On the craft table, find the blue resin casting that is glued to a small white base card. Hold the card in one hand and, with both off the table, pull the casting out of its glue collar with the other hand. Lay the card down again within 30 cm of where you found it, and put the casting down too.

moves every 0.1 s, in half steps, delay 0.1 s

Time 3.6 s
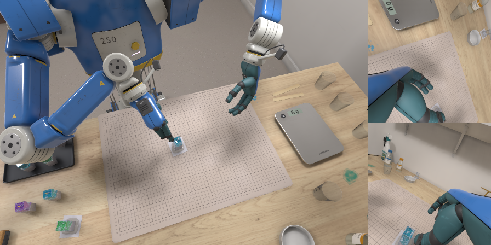C562 R488639317536593496534483408034t515513625i515581625m506543574e396628301 L538631335433525430459409507053t515487625i521419626m504419625e565581453

hold
L494494505
R496496501
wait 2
R498496501
hold
R498498501t500504500i500496501 L497496503
R500508500t500510499i500491500m500500499
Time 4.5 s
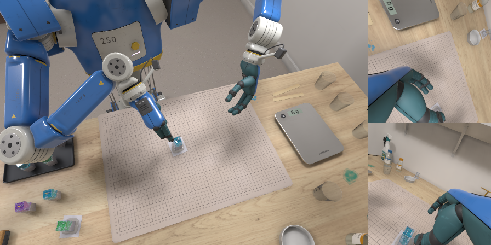C562 R488638317536593496534483408034t515513625i515581625m506543574e396628301 L537631336433525430459409507053t515487625i521419626m504419625e565582453

R503522497500498500500t500504500i500497500m499500500
R510542493t501513498i501488498m500500499
R515560490t500498500i500502500m500500501
R518568495e490528512
R517564499500498500500
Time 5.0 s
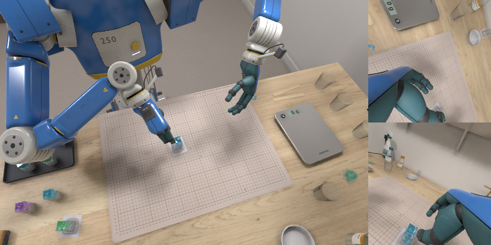C562 R490646316536593496535483408019t516523624i516570625m506543574e394632302 L537631336433525430459409507053t515487625i521419626m504419625e565583453

R515554505
R511544505t500500501
R507528504t500505500i500495500m500500499
R503518503t500504500i500497500
R501508502t500506500i500496500
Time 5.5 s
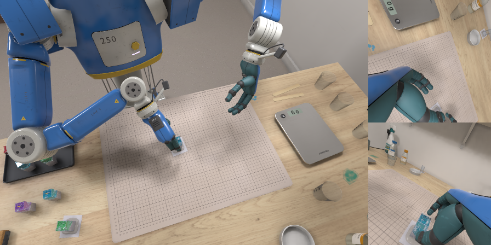C562 R494659316536593497536483408026t515519625i515575625m506543575e394637305 L537631336433525430459409507053t515487625i521419626m504419625e565582453

R499504502t500504500i500496500
Rt500504500i500496500m500500501
Rt500504500i500496500
Rt500504500i500496500
Rt500505500i500496500
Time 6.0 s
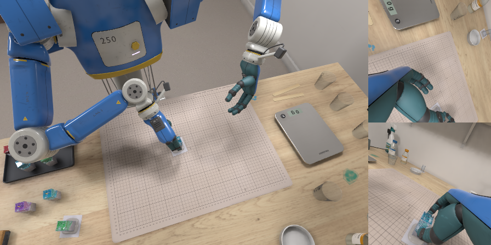C562 R495661317536593497536483408016t515525625i516569625m506543574e394638306 L537631336433525430459409507053t515487625i521419626m504419625e565582453

Rt500505500i500495500
Rt499500500i500495500
Rt501511497i501490497m500500499
Rt502525491i503477491m500500497
Rt504538483i506466483
